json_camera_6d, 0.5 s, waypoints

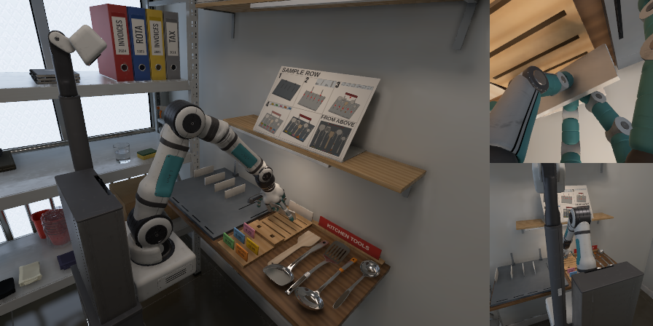R 152 202 1241, 34 67 66, 56 -71 43, 2, tips 0 -10 146, 91 -29 144, 6 6 145, -6 6 145, -91 -30 145. Base. Camera 748, 6 -91 -41
{"arm": {"position": [0.152, 0.202, 1.241], "rotation": [-0.755, -0.228, 0.615, 0.562, -0.707, 0.428], "gripper": 0.002, "thumb": [0.000, -0.010, 0.146], "index": [0.091, -0.029, 0.144], "middle": [0.006, 0.006, 0.145], "ring": [-0.006, 0.006, 0.145], "little": [-0.091, -0.030, 0.145]}, "base": [0.000, 0.000, 0.000]}

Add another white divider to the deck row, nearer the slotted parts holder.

{"arm": {"position": [0.041, 0.207, 1.211], "rotation": [-0.956, -0.089, 0.281, 0.258, -0.713, 0.652], "gripper": 0.000, "thumb": [0.000, 0.005, 0.136], "index": [0.090, -0.029, 0.145], "middle": [-0.002, -0.003, 0.139], "ring": [0.003, -0.004, 0.137], "little": [-0.090, -0.029, 0.145]}, "base": [0.000, 0.000, 0.000]}
